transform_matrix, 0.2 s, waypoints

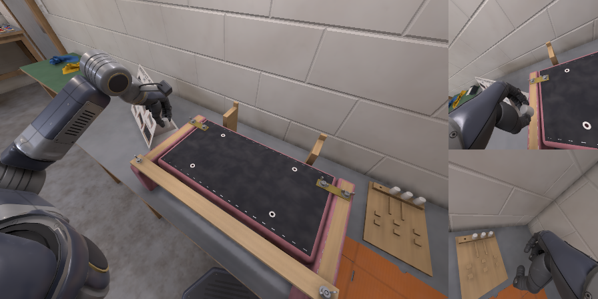R 360 -573 304, 0 0 -100, 26 -97 0, 18, tips 17 24 106, 17 70 107, 6 44 74, -10 40 66, -21 39 60. L 521 282 303, 0 0 -100, -100 0 0, 14, tips 14 -32 124, 23 -62 125, 6 -59 125, -10 -43 56, -22 -42 51. Base. Camera 111 12 659, 66 10 -75, 16 -99 0
right matrix: 0.965 0.262 0.000 0.360 0.262 -0.965 0.000 -0.573 0.000 0.000 -1.000 0.304; gripper: 0.018; thumb: 0.017 0.024 0.106; index: 0.017 0.070 0.107; middle: 0.006 0.044 0.074; ring: -0.010 0.040 0.066; little: -0.021 0.039 0.060
left matrix: 0.000 -1.000 -0.001 0.521 -1.000 0.000 -0.001 0.282 0.001 0.001 -1.000 0.303; gripper: 0.014; thumb: 0.014 -0.032 0.124; index: 0.023 -0.062 0.125; middle: 0.006 -0.059 0.125; ring: -0.010 -0.043 0.056; little: -0.022 -0.042 0.051
base: 0.000 0.000 0.000

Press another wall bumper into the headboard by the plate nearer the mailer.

right matrix: 0.965 0.262 0.001 0.360 0.262 -0.965 0.000 -0.573 0.001 0.000 -1.000 0.303; thumb: 0.018 0.024 0.106; middle: 0.005 0.043 0.074
left matrix: 0.000 -1.000 -0.001 0.521 -1.000 0.000 0.000 0.282 0.000 0.001 -1.000 0.303; gripper: 0.001; thumb: 0.017 -0.048 0.119; index: 0.021 -0.050 0.121; middle: 0.006 -0.055 0.123; little: -0.021 -0.041 0.051
base: 0.000 0.000 0.044
